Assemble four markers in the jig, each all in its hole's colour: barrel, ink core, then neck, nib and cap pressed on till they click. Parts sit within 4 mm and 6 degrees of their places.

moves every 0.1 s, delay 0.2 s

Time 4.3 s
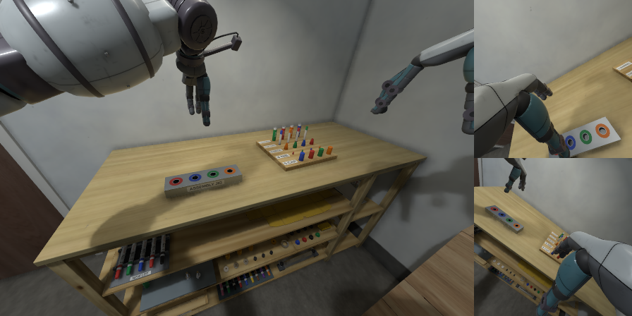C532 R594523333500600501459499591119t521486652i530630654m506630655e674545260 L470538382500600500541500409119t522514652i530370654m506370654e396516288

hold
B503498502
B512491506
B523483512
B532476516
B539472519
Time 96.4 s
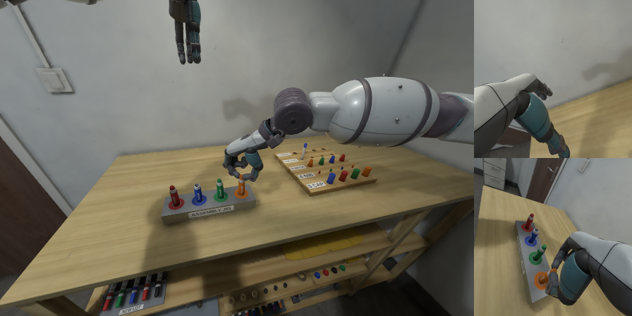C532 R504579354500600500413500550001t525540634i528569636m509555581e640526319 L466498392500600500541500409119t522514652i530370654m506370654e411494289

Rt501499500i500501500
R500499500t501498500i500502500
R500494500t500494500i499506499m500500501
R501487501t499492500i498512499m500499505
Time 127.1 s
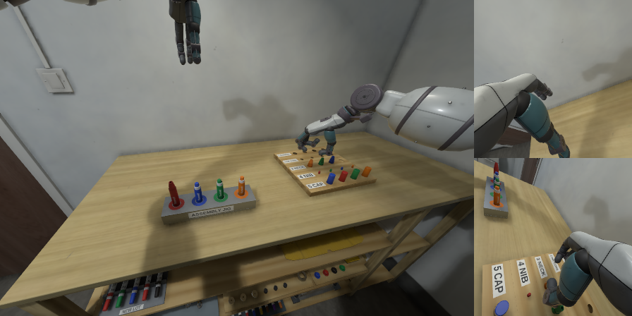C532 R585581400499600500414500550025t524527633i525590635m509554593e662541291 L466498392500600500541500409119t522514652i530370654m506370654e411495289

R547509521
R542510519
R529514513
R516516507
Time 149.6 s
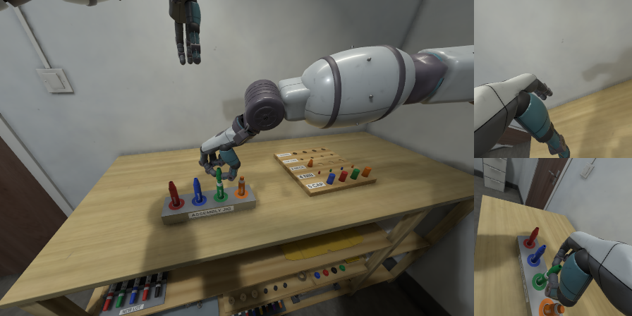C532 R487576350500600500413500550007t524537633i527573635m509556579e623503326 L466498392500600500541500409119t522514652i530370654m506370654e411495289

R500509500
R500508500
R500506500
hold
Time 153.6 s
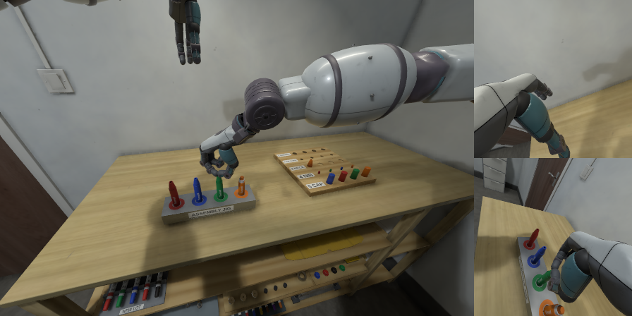C532 R486574350499600500413499550000t524548631i528564633m509554589e623503326 L466498392500600500541500409119t522514652i530370654m506370654e410495289

Rm500500496
R501509501t502505499
R501498501t501499501i499503501m500500501
R503486502t501488503i498516503m500500503
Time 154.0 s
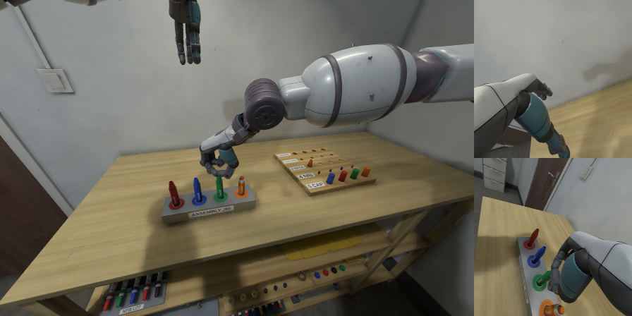C532 R487574350499600500413499550000t524548631i528564633m509554585e623503326 L466498392500600500541500409119t522514652i530370654m506370654e411495289

R510478507t500480503i496524502e511500492
R521477511t500482501i497520501m499500507e520507488
R534489518t500489500e528518485
R543501524
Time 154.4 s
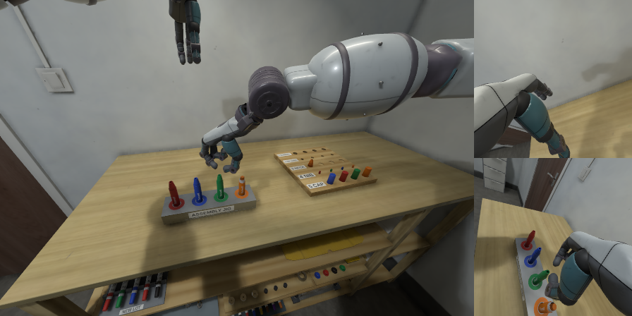C532 R493566354500600500413500550021t524529634i525588635m508554591e628503322 L466498392500600500541500409119t522514652i530370654m506370654e411495289

R547509527
R547511527
R546510526
R546509526
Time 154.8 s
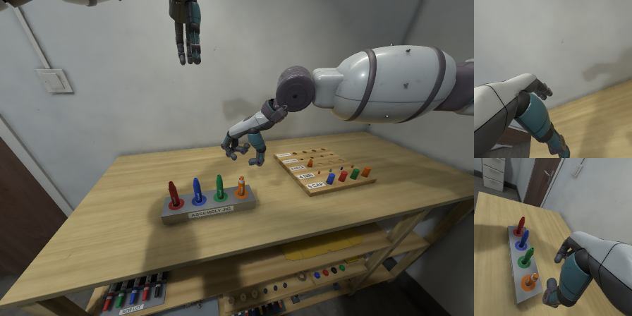C532 R511569363499600500413500550025t524527634i525589635m508554593e642515313 L466498392500600500541500409119t522514652i530370654m506370654e410495289

R547510527
R547511526
R547511526
R547511526
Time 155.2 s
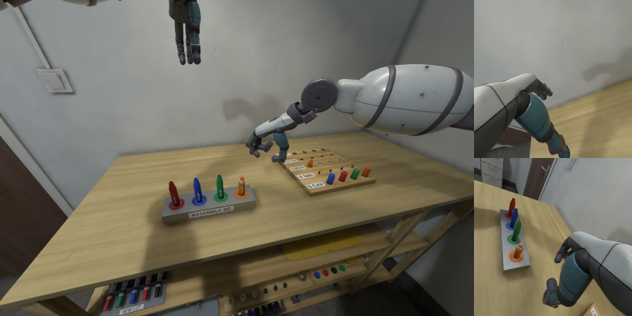C532 R531573375499600500413499550025t524527634i525589635m508554593e652526305 L466498392500600500541500409119t522514652i530370654m506370654e410495289

R546510527
R546510527
R547510526
R547510526
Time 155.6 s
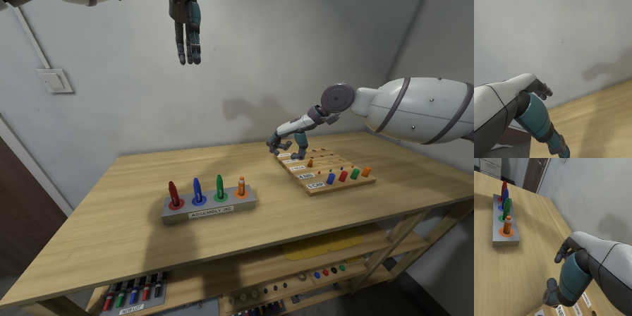C532 R554579388499600500413500550025t524527634i525589635m508554593e657533298 L466498392500600500541500409119t522514652i530370654m506370654e410495289

R547510527500501499500
R546511526
R544513524
R539514522
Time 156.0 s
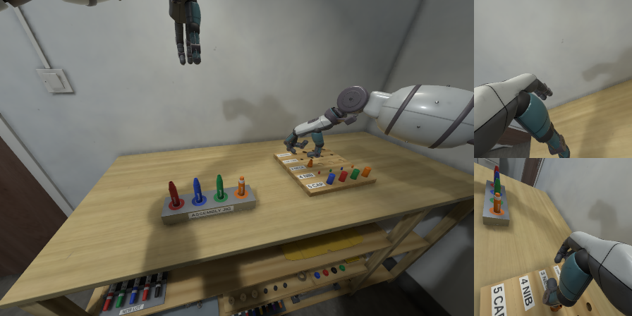C532 R572582397499600499414500550025t524527634i525589635m508554593e660538295 L466498392500600500541500409119t522514652i530370654m506370654e410495289

R526515515
R513516508
R504513503
R501507501
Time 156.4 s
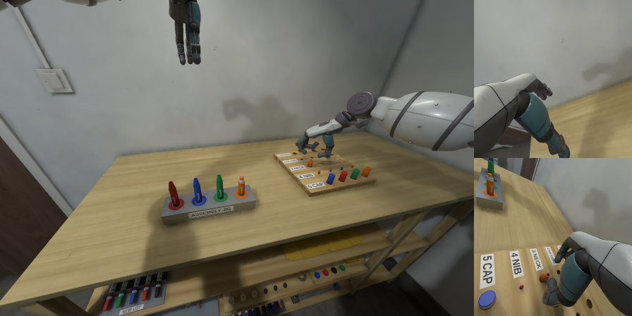C532 R584589404500600499414500550025t524526634i525589635m508554593e660539294 L466498392500600500541500409119t522514652i530370654m506370654e410495289

R500503500
hold
hold
hold
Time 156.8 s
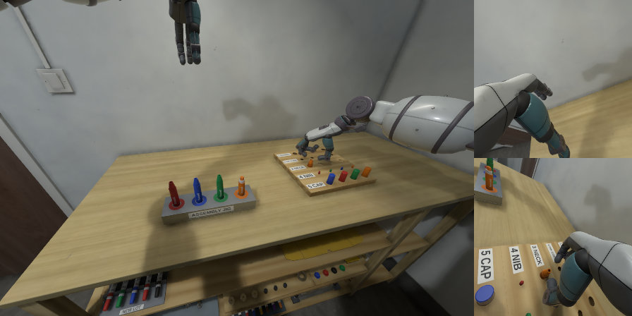C532 R585591404500600500414500550025t524526634i525589635m508554593e660539294 L466498392500600500541500409119t522514652i530370654m506370654e411495289

hold
R499502499t500504500i501496500
R498506497t500505500i501495500
R498510497i501495500
R498513497t500503500i501495500
R499515497i500495500
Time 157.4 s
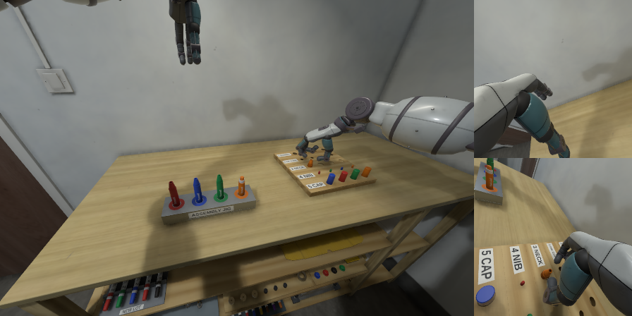C532 R584593404500600500414500550018t524531634i526585635m508554593e660539294 L466498392500600500541500409119t522514652i530370654m506370654e411495289

R499515498t500502500i500495500
R499511499t499503500i500495500
R500507499t500503500i501495500
R500504500t500504500i501495500
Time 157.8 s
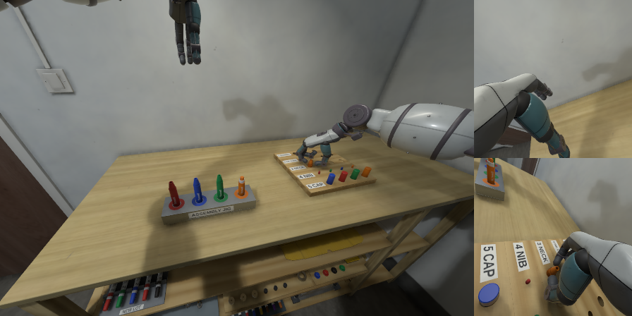C532 R584599403500600500414501550013t524533634i526579635m508554593e660540294 L466498392500600500541500409119t522514652i530370654m506370654e411495289

R500502500t500504500i501495500
Ri500495500
Rt500500499i500499499m500500499
Rt500502498i500498498m501500497
